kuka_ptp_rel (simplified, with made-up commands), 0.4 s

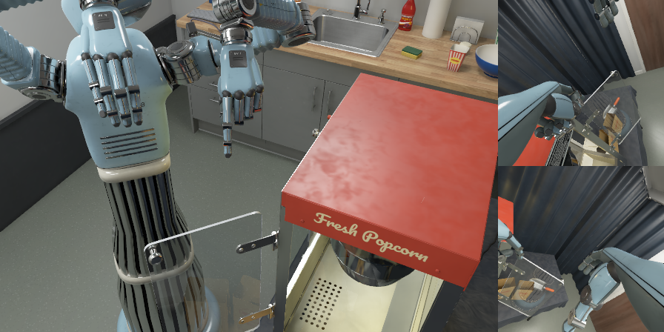R joints 138 52 -78 97 -84 91 -104, 433 22 1641, 0 0 -100, 100 0 0, 108, tips 16 23 126, 25 155 127, 7 155 127, -11 156 122, -28 156 103. L joints 88 94 -43 119 98 -81 43, 429 216 1535, -7 -2 -100, -98 19 6, 0, tips 34 -119 85, 31 -167 127, 6 -62 69, -9 -58 63, -22 -57 57. Torso joints 666. Camera 1165 23 2080, -72 22 -65, 30 95 0

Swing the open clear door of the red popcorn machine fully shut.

R: PTP_REL {A1 0.01, A2 -0.02, A3 0.00, A4 -0.09, A5 0.01, A6 0.03, A7 -0.06}
L: PTP_REL {A1 0.78, A2 -16.60, A3 -5.80, A4 -9.66, A5 -10.08, A6 1.42, A7 0.49}
